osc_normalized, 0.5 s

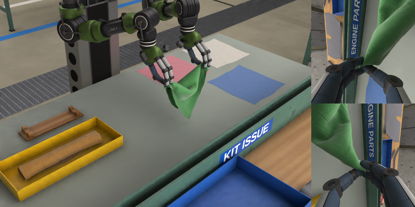R 499 -126 1031, 70 1 -71, 71 2 70, 0, tips 0 -7 146, 12 2 146, -12 4 148. L 502 90 1027, 70 1 -71, -71 -1 -70, 0, tips 0 6 146, 12 -5 146, -12 -4 147. Base. Camera 1316 -1024 1724, -58 60 -54, 71 70 2

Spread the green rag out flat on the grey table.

[0.025, -0.041, 0.266, 0.004, -0.190, 0.001, 1.00, 0.000, 0.000, 0.000, 0.000, 0.000, 0.000, 0.000, 0.000, 0.000, 0.030, -0.045, 0.295, 0.003, -0.179, 0.001, 0.99, 0.000, 0.000, 0.000, 0.000, 0.000, 0.000, 0.000, 0.000, 0.000, 0.000, 0.000, 0.000]
